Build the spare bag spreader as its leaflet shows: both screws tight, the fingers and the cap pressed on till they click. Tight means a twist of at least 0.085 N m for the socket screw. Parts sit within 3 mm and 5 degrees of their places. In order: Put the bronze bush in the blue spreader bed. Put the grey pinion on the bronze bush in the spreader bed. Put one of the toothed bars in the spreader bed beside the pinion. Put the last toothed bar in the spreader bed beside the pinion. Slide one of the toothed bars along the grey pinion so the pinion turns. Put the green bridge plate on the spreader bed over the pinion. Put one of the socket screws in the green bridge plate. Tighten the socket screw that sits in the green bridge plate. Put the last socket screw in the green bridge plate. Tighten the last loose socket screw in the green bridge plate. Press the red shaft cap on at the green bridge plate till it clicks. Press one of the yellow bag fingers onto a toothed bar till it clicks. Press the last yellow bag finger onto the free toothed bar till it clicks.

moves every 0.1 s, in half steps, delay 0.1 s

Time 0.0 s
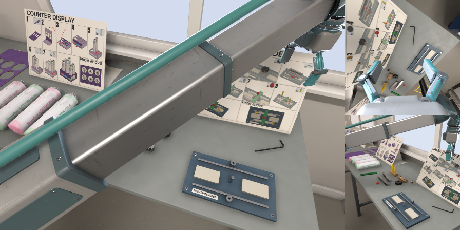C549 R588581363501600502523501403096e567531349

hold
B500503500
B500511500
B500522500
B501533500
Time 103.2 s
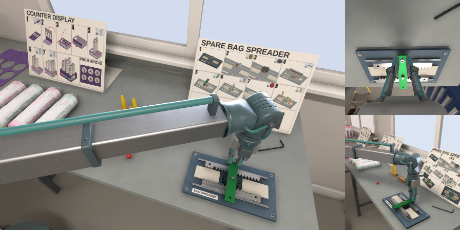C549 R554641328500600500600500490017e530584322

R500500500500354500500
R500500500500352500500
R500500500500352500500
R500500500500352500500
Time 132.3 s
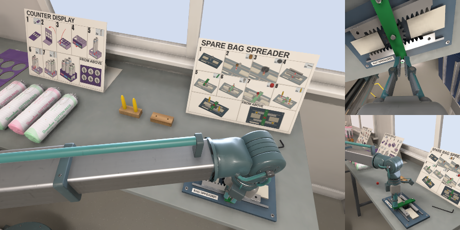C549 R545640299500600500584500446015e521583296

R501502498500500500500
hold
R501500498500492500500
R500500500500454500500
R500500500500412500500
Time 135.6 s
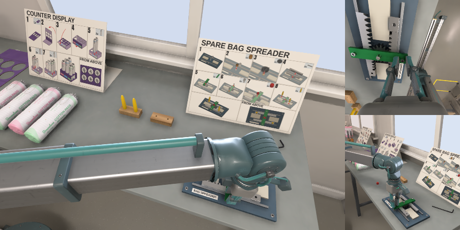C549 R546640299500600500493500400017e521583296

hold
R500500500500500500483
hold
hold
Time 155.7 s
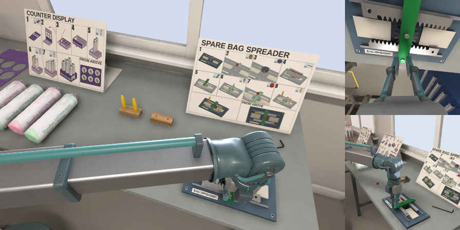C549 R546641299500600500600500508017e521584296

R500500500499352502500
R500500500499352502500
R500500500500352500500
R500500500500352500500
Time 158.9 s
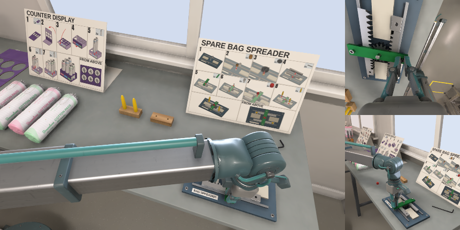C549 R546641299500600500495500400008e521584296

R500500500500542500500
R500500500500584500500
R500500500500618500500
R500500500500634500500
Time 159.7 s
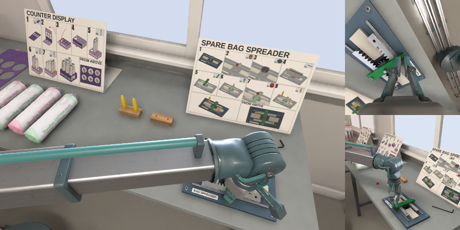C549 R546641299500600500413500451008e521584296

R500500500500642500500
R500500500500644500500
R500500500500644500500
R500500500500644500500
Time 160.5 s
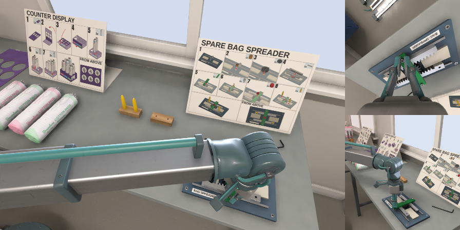C549 R546641299500600500449500586008e521584296

R499500502500644500500
R499500502500644500500
R499500502500642500500
R499500502502642501500
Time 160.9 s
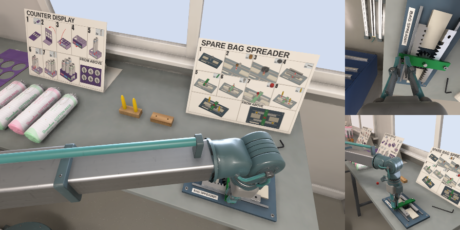C549 R546641299500600500524500597008e521584296

R499500502502642501500
R499500502502642501500
R499500502500644500500
R499500502500644500500
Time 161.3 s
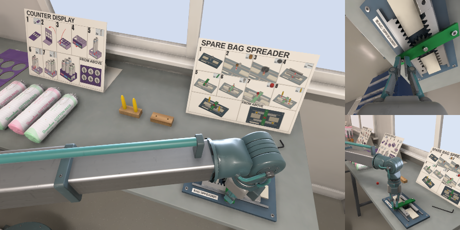C549 R546641299500600500585500553008e521584296

R499500502500644500500
R499500502500642500500
R499500502500642500500
R499500502501640498500
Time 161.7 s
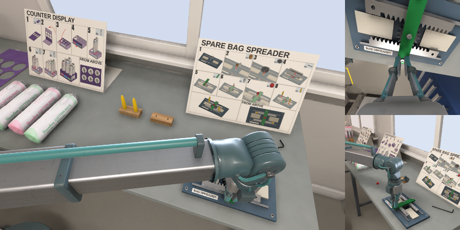C549 R546641299500600500597500478008e521584296

R499500502501628498500
R499500502500610500500
R499500502500590500500
R499500502500574500500
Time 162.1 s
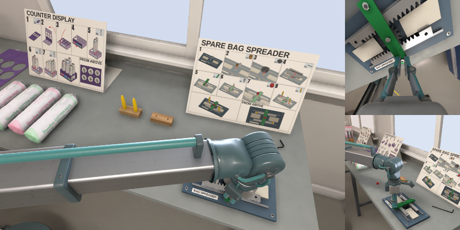C549 R546641299500600500562500422008e521584296

R499500502500560500500
R499500502500548500500
hold
R502500501500516500500
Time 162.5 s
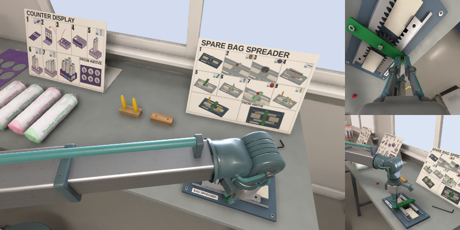C549 R546641299500600500534500406009e521584296

hold
hold
hold
hold
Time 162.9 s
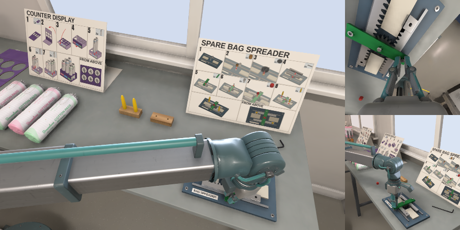C549 R546641299500600500530500405009e521584296

R500500500500500500514
R500500500500500500508
hold
R500500500
R496490502501500498500
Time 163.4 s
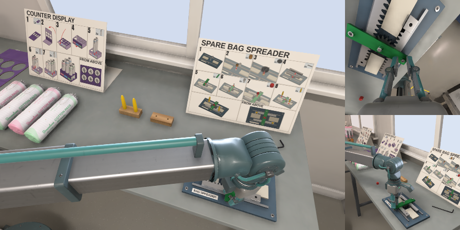C549 R546641299500600500530500405017e521584296

R492470503
R469454515504496493503
R433450529506492484500
R399460545508488478505
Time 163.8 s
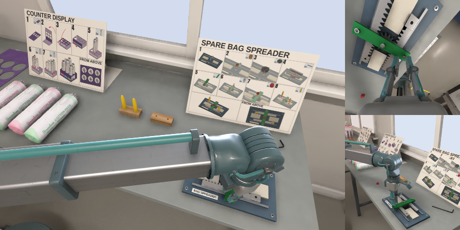C549 R542635301503600501531500405019e515579297

R376474552511484472500
R367488557512484471500
R364494560513484469500
R364496560513484469504
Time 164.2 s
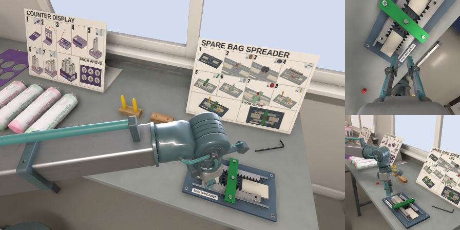C549 R522632310518598508539500408022e487578301

R364498560515484470500
R364498560515482470503
R363500559516482472500
R363500559516482472500
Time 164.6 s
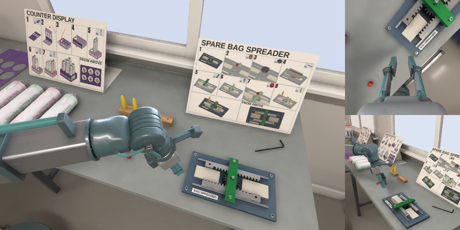C549 R501632319533593517548500412029e458580304

R363500559518484473500
R364504560518484473504
R364512560518484473500
R377528555518484476500
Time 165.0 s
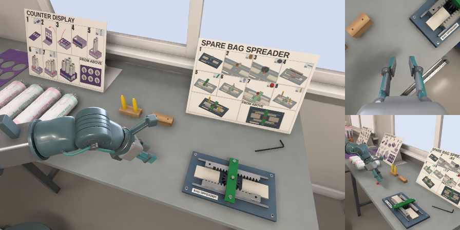C549 R479633329544585529555500417033e430584305

R396548545514486480500
R426556531512490486500
R458552519
R481536507
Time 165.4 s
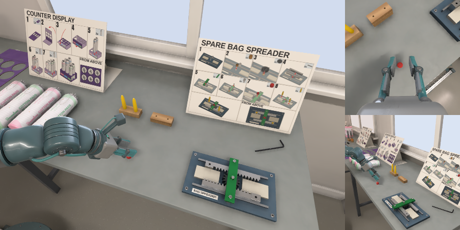C549 R465640335550578537560500420033e414594305

R493522502
R498512499
R500506500
hold
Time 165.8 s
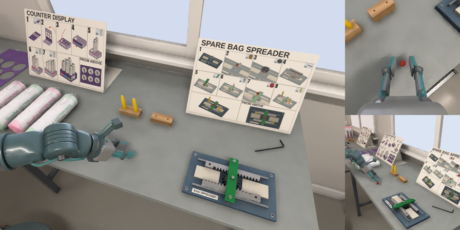C549 R465643335550578538561500420033e413596305

hold
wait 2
R500514500
R500528500
R502534501
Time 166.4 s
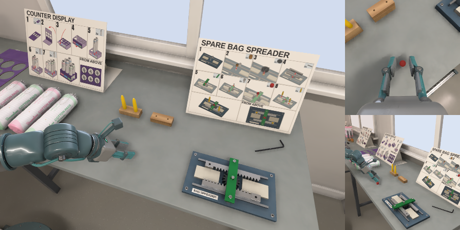C549 R465644335550578538561500420033e413597305

R499532502
R500522500
R500514500
R500508500
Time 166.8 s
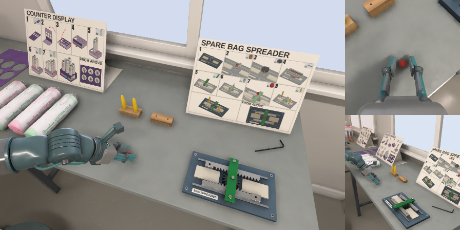C549 R465649336550578538561500420033e413601305

hold
hold
R500500500500500500476
hold
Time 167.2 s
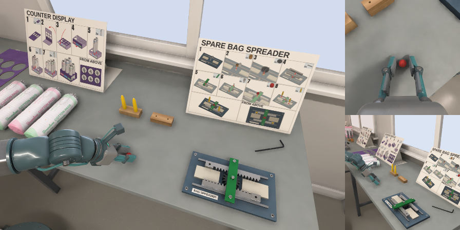C549 R465649336550578538561500420033e413601305

hold
hold
hold
hold
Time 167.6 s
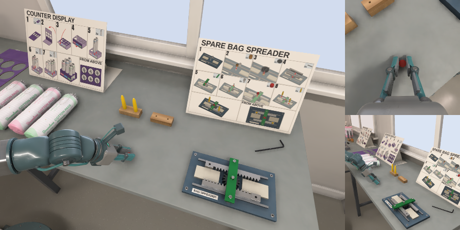C549 R465649336550578538561500420018e413601305

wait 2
R500480500
R503456500
R514424496
R533402492500502500500
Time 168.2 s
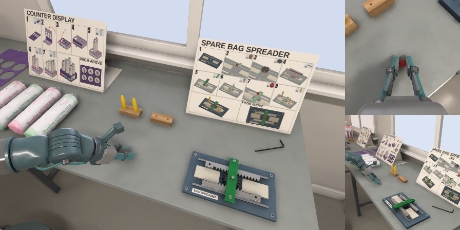C549 R465646336550578538561500420018e414597305

R561400484
R590412477500504500500
R614436471
R628460467500504500500
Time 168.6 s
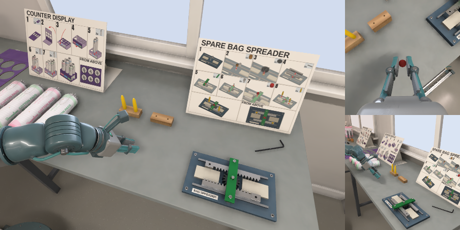C549 R475631333550578537560500420018e425585304

R635480465500504500500
R639492464500506497500
R641498465500506497500
R642500463
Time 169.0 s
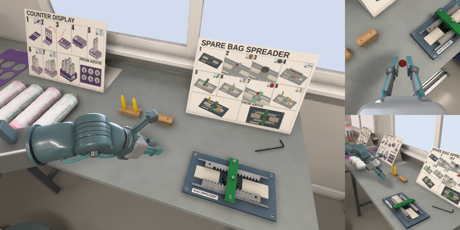C549 R496627328551578536558500418018e445583300

R642500463500506500500
R640500462
R640500462500506500500
R640500462
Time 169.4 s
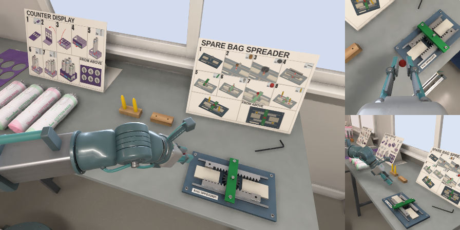C549 R518627322552578535555500417018e467583297

R639506464500506500500
R636514464
R618528469500504500500
R595538476498504499500
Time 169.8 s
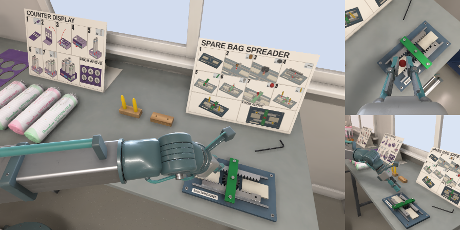C549 R540628316553578534553500415018e487585293

R561540484
R532534490
R513524498
hold
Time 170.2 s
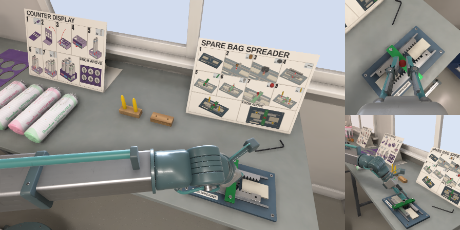C549 R550634313553578532552500415018e494590292

R500508500
hold
hold
hold
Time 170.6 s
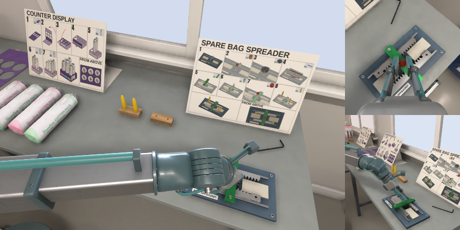C549 R550636313554578532552500415018e494590292

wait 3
R500502500
R502506501
R502508501
R502510501
R500510500
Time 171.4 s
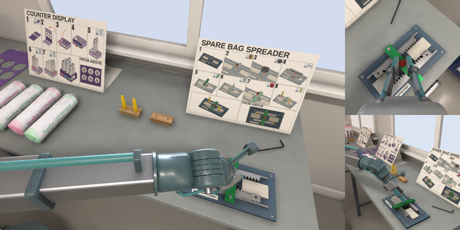C549 R550637313554578532552500415018e495591292

R500510500
hold
hold
hold
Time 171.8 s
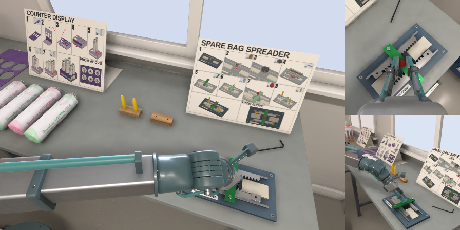C549 R550638313554578532552500415018e495592292

hold
R500506500
R500512500
R500518500
R500516500
R500516500502500501500
